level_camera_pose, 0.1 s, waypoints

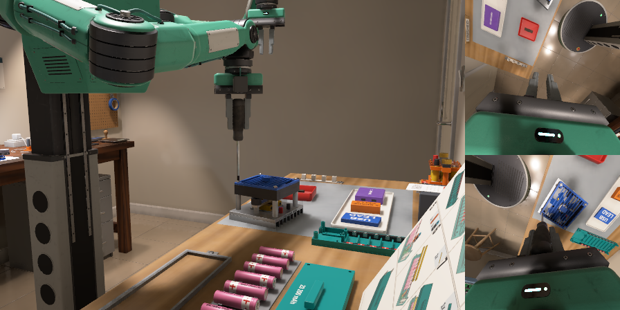R 13 73 963, 0 100 0, 99 0 13, 29. L 107 -133 1274, 0 100 -1, -98 0 18, 18. Base. Camera 309, 0 15 99, 100 1 0
R503518491500600500599500513029 L527467569500600499402500518018 B500500500

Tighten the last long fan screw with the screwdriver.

R503518491499600501599500514000 L527467569500600499401500517018
